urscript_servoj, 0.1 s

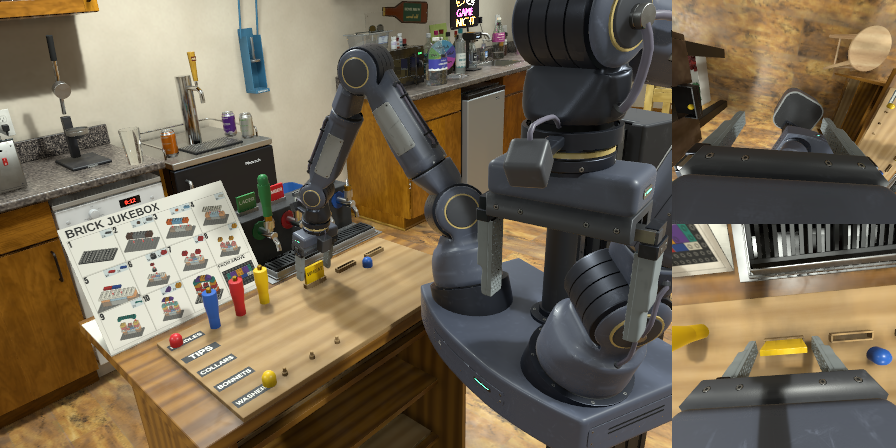R joints 18 21 -37 119 -12 17 28, 285 -504 55, 7 -19 -98, -93 -36 0, 78. L joints -18 -5 -21 79 -22 104 17, 331 370 428, 0 0 -100, 42 -91 0, 110. Torso joints 514. Base. Camera 630 677 674, -31 -87 -38, -93 36 -8
servoj([0.3111, 0.3668, -0.6494, 2.0725, -0.2033, 0.3001, 0.4936]) # right
rq_move(74) # right
servoj([-0.3182, -0.0915, -0.3661, 1.3798, -0.3910, 1.8137, 0.2900]) # left
rq_move(0) # left
set_torso([0.514])
set_base([0.000, 0.000, 0.0000])

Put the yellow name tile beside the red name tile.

servoj([0.3139, 0.3656, -0.6462, 2.0725, -0.2056, 0.3014, 0.4877]) # right
rq_move(139) # right
set_base([0.000, 0.000, -0.0002])
